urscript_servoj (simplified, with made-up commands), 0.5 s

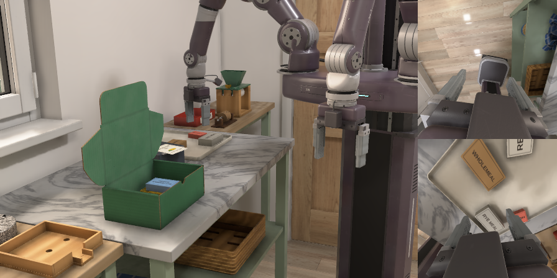R joints 79 37 27 96 2 21 -72, 137 -557 97, 1 2 -100, -15 -99 -2, 82. L joints -8 22 28 109 0 20 8, 389 140 154, 0 0 -100, 0 -100 0, 94. Torso joints 776. Base. Camera 1400 679 503, -70 -66 -26, -68 73 -2
right: servoj([1.3727, 0.6495, 0.4677, 1.6756, 0.0341, 0.3658, -1.2566])
right: rq_move(33)
left: servoj([-0.1427, 0.3925, 0.4905, 1.9044, 0.0038, 0.3557, 0.1390])
left: rq_move(0)
set_torso([0.776])
set_base([0.000, 0.000, 0.0000])

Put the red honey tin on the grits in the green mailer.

right: servoj([1.5713, 0.8797, 0.3546, 1.3797, 0.0063, 0.5403, -1.6786])
left: servoj([-0.1417, 0.3927, 0.4908, 1.9044, 0.0026, 0.3551, 0.1391])
set_base([0.000, 0.000, 0.0001])
